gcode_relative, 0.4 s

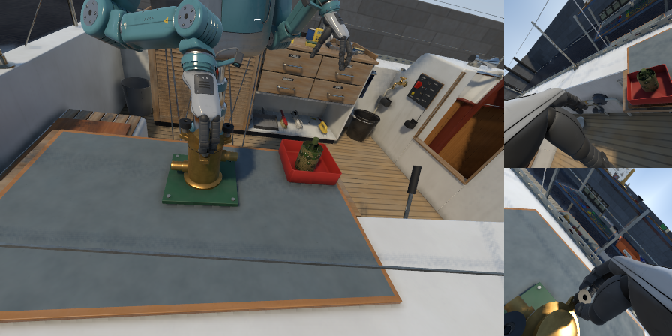R 413 -379 176, 0 0 -100, 83 -56 0, 19, tips 15 29 124, 25 63 125, 6 63 125. L 369 179 285, 0 0 -100, -100 0 0, 96, tips 15 12 123, 21 -106 124, 4 -106 125. Base. Camera 720 -654 464, -43 65 -63, 73 66 19

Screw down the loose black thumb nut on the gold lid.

T1 G91 G1 X-0.1 Y0.8 Z0.7 A0.0 B-0.2 C-18.1 S19.8
T1 M100 (thumb) -2.9 -20.0 6.2
T1 M100 (index) 1.8 10.9 3.2
T1 M100 (middle) -0.6 8.8 3.3
